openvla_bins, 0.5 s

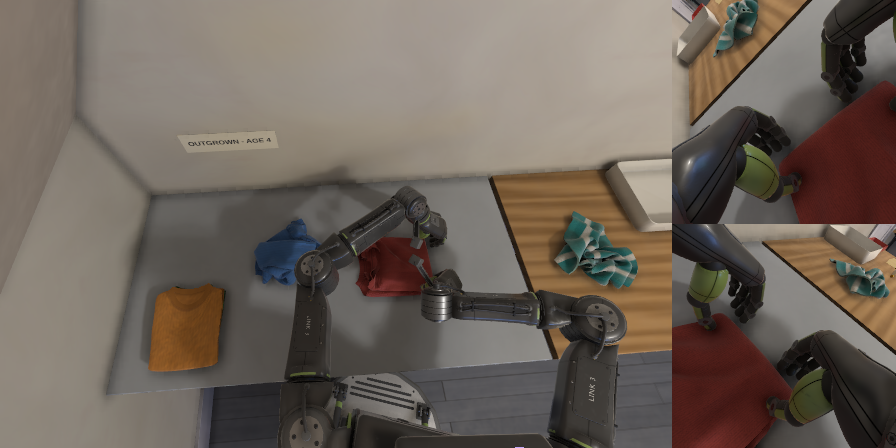R 274 168 921, -16 25 96, 88 -41 25, 37, tips 15 21 124, 21 73 126, 4 73 125, -13 73 122, -28 75 109. L 270 56 982, -10 46 88, -99 -9 -6, 37, tips 15 -21 124, 21 -73 125, 4 -73 125, -12 -73 121, -28 -75 109. Base. Camera 920, 0 -46 -89

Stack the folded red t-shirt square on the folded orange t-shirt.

127 129 132 128 128 128 98 128 129 128 128 128 128 128 128 128 128 128 128 128 128 128 128 130 132 128 128 128 98 128 128 128 128 128 128 128 128 128 128 128 128 128 128 128 128 128 128
